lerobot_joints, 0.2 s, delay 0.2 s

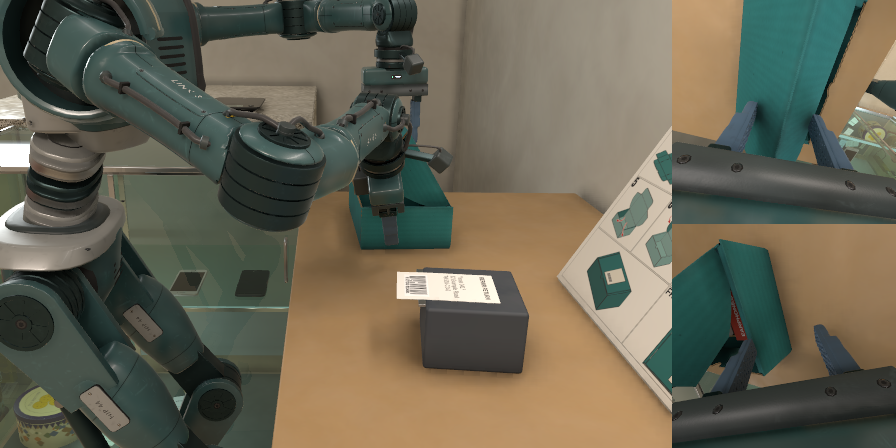R joints 62 43 -75 112 71 -62 71, 447 -63 887, 20 48 -85, -5 -86 -50, 67. L joints 94 31 -90 94 92 -91 -29, 484 111 984, 3 0 -100, -100 4 -3, 60. Torso joints 385. Base. Camera 260 -1001 1204, 10 94 -32, 99 -11 1
{"right_j1.pos": 62.3, "right_j2.pos": 43.4, "right_j3.pos": -74.8, "right_j4.pos": 111.9, "right_j5.pos": 71.4, "right_j6.pos": -61.7, "right_j7.pos": 70.6, "right_grip.pos": 61, "left_j1.pos": 94.2, "left_j2.pos": 30.7, "left_j3.pos": -90.1, "left_j4.pos": 94.0, "left_j5.pos": 92.1, "left_j6.pos": -90.9, "left_j7.pos": -29.2, "left_grip.pos": 55, "t1.pos": 385.1, "forward.pos": 0.0, "left.pos": 0.0, "turn_left.pos": 0.0}

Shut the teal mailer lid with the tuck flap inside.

{"right_j1.pos": 65.7, "right_j2.pos": 48.7, "right_j3.pos": -71.6, "right_j4.pos": 118.3, "right_j5.pos": 74.4, "right_j6.pos": -65.9, "right_j7.pos": 70.9, "right_grip.pos": 22, "left_j1.pos": 91.6, "left_j2.pos": 37.8, "left_j3.pos": -95.0, "left_j4.pos": 117.6, "left_j5.pos": 69.5, "left_j6.pos": -82.2, "left_j7.pos": -10.6, "left_grip.pos": 40, "t1.pos": 384.8, "forward.pos": 0.0, "left.pos": 0.1, "turn_left.pos": 0.0}
